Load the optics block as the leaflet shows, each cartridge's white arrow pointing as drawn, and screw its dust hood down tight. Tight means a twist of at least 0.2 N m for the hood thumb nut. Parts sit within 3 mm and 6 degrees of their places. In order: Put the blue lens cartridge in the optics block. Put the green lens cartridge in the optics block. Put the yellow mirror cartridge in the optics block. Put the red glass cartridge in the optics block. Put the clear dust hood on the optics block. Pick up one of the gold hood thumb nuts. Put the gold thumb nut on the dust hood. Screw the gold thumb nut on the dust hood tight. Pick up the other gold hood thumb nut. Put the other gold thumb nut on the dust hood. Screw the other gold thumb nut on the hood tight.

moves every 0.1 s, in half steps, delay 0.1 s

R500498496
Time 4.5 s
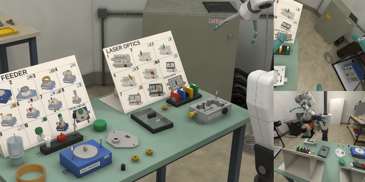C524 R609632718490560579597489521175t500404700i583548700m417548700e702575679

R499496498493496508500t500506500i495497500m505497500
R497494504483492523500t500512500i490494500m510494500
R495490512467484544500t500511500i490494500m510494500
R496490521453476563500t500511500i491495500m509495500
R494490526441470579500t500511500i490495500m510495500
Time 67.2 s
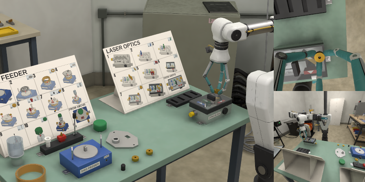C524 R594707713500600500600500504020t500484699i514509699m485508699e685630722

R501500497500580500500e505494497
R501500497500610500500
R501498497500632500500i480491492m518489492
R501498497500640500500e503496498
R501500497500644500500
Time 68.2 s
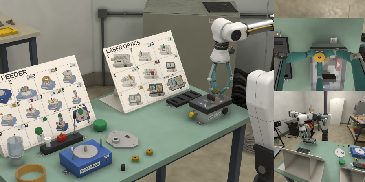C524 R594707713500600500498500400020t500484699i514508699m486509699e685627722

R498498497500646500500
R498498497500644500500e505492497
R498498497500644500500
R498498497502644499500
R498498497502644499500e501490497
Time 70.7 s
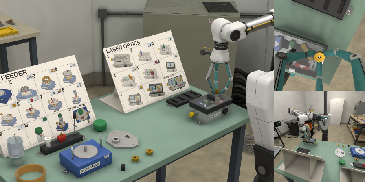C524 R594707713500600500586499550020t500484699i514509699m485508699e683617719

R501498497500480500500t500501500i500500501m500500501e506500499
R501498497500444500500t500499500i501500500m499500500
R501498497500406500500t500499500i501501500m499501500
R501500497500376500500t500498499i502501499m499502499e508512502
R499498498500364500500t500498500m498502500
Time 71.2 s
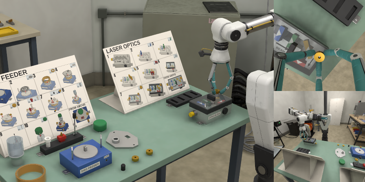C524 R594707713500600500558500582025t500481699i516511699m483509699e684618719

R499498498500360500500t500495500i504501500m497502500
R498498497500360500500t500496500
R498498497500360500500t500498500e506516503
R500498496499358498500m499501500
R500496496500358500500
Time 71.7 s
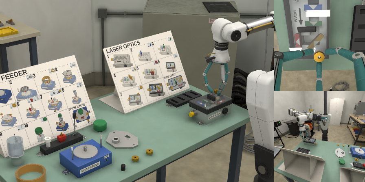C524 R594707713500600500474500597033t500477699i519511699m480511699e684620720

R499496498500358500500e501512502
R499498498500360500500
R499498498500360500500i501500500
R498498497502358499500e504514503
R501498497502358499500
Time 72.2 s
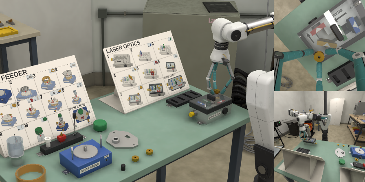C524 R594707713500600500405500532034t500477699i520511699m480512699e685623721

R501498497502358499500
R501496497499360498500e504514503
R499498498499360498500
R498496497499358498500e505508502
R498498497500358500500
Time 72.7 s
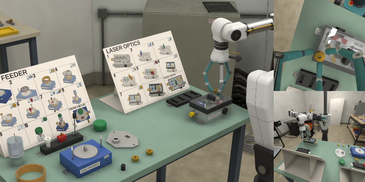C524 R594707713500600500427500431034t500477699i520511699m480512699e685625721

R500498496500358500500e507510501
R501498497500360500500
R501498497502360499500e507510501
R499498498502358499500
R498498497500358500500
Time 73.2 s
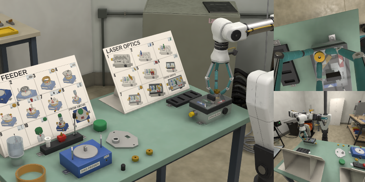C524 R594707713500600500507500400034t500477699i520511699m480512699e685627722

R498498497500358500500e503510501
R498496497500360500500
R501498497500360500500
R501498497500358500500e504508500
R501498497500358500500
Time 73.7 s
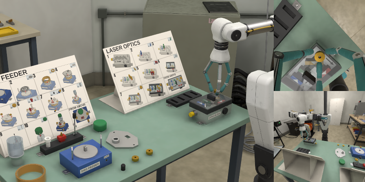C524 R594707713500600500591500460034t500477699i520511699m480512699e685629722

R499496498500366500500
R500498496500402500500
hold
hold
hold
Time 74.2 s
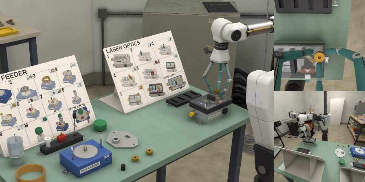C524 R594707713500600500598500521034t500477699i520511699m480512699e685630722

R499496498
hold
hold
R498498497502508499500t500504500i496498500m505498500
R498498497502516499500i492496500m508495500
R500498496500528500500t500504500i496498500m504498500
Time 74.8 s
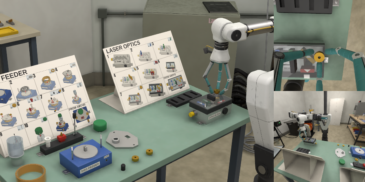C524 R594707713500600500598500518026t500480699i516509699m484510699e685630722

R501498497500544500500t500504500i496498500m499500500
R501498497500576500500t500504500i501500500m499500500e507494496
R499498498500608500500t500502499i497499499m503498499
R498496497500632500500t500506498i490496497m510494497
R501498497500642500500e505494497
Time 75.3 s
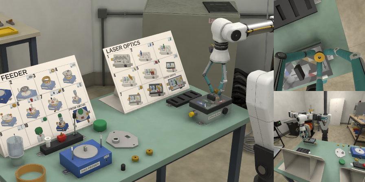C524 R594707713500600500593500464022t500483699i516508699m485509699e685629722

R501496497503646501500t500507498i488495496m510493497
R500496496502648499500t500509497i487494495m512493496e505490497
R500496496502648499500i486493495m513492495
R499496498500648500500t500511496i484492494m515491494e501490497
R499496498501648502500t500512496i482491493m517490493
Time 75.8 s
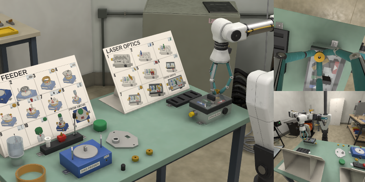C524 R594707713500600500518500402021t500484699i515508699m485509699e685627722

R499496498501648502500t500514495i480490492m518489492e504486495
R500496496501648502500t500508497i486493495m512492495
R498496497500648500500t500510497i484492494m514491495
R498496497500648500500t500508498i486493495m512492496e501492497
R499496498500648500500t500511497i484493494m514491495
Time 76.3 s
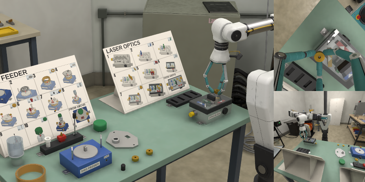C524 R594707713500600500432500427021t500483699i515507699m486508699e685626721

R499496498500648500500t500510497i485493495m513492495e504486495
R499496498501648502500t500512496i483492494m515491494
R499496498501648502500t500510497i485494495m513492495
R498496497500648500500t500511496i482493493m515491494e503490496
R499496498500648500500t500510497i485494495m513492495
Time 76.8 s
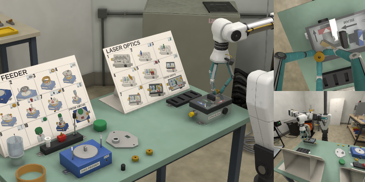C524 R594707713500600500402500520021t500483699i515507699m486508699e684623721

R499496498500648500500t500512496i483492493m515491494
R499496498500648500500t500510497i485493495m513492495e504488495
R499496498501648502500t500512496i483492494m515491494
R498496497502648499500t500513496i481492493m517490493
R500496496502648499500t500514496i481491493m518490493e503488496
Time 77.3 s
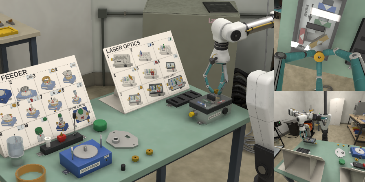C524 R594707713500600500467500594020t500483699i515507699m485508699e684621720

R499496498500648500500
R501496497501648502500
R501496497501648502500e503486494
R501496497501640502500
R499496498500602500500
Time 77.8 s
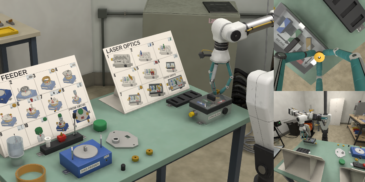C524 R594707713500600500571500571020t500483699i514507699m486508699e684617719

R499496498500558500500t500511496i484492494m515491494
Rt500509497i487494495m512493495
hold
hold
hold
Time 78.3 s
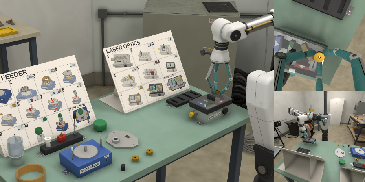C524 R594707713500600500586500551021t500483699i514508699m485508699e684617719

R500496496502492499500t500505499i493497498m507496498
R500496496502478499500t500501500i500500501m501500500
R500496496500442500500t500499500i501500500m499501500
R501496497500406500500t500498500i501500500m499501500e508514502
R501496497500378500500t500498500i502500499m499501500
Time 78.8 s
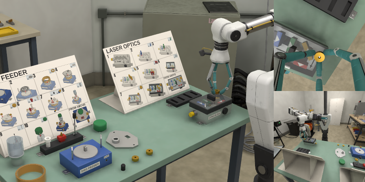C524 R594707713500600500571500571025t500482699i516509700m483509700e684617719

R501498497500366500500t500497500i502501500m498501500e508514502
R500498496499362498500i502501500m498502500
R499498498499360498500t500498500i503502500m498502500
R499498498499358498500e502514503
R499500498500358500500t500499500
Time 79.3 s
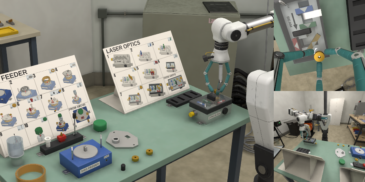C524 R594707713500600500483500599032t500478699i520511699m481511700e684620720

R498498497500358500500t500499500m499500500
R500498496500360500500e508514502
R500498496500360500500
R499496498500360500500
R499496498500358500500e505512502
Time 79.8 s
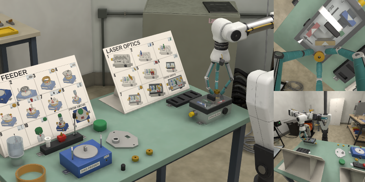C524 R594707713500600500409500541033t500477699i520511699m480511700e685623721

R499498498502358499500
R501498497502358499500
R500498496502360499500e501512502
R501498497499360498500
R498498497499360498500
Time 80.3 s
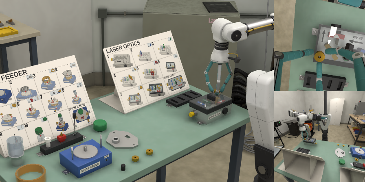C524 R594707713500600500415500447033t500477699i520511699m480511700e685625721

R498498497499358498500e504512503
R499498498500358500500
R501496497500358500500
R501498497500360500500e507512501
R501498497500360500500
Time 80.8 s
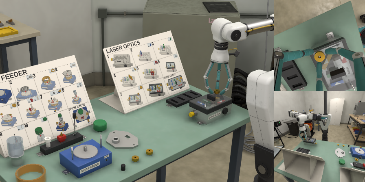C524 R594707713500600500497500400033t500477699i520511699m480511700e685627722

R498498497500358500500
R498496497500358500500e507510501
R498498497500358500500
R501498497500360500500
R501498497500360500500e504508500
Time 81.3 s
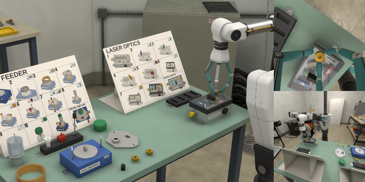C524 R594707713500600500582500443033t500477699i520511699m480511700e685629722

R501498497500360500500
R498498497500366500500
R498498497500402500500
R499498498500444500500
hold
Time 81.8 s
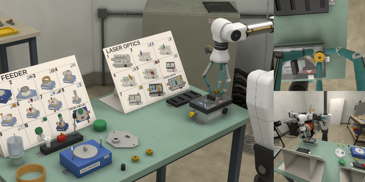C524 R594707713500600500598500518033t500477699i520511699m480511700e685631722

hold
hold
hold
R500496496500508500500t500505500i496498500m505497500
R500496496500518500500t500509500
R500496496502530499500t500504500i496498500m505497500
